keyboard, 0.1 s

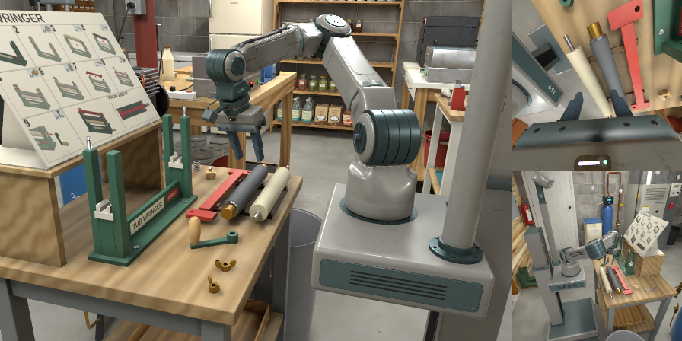R -10 312 982, 24 96 17, -83 11 55, 52. Base. Camera 461, 1 34 94, 100 -2 0

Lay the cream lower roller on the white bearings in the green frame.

> d15 f7 w20 i3 q5 l2
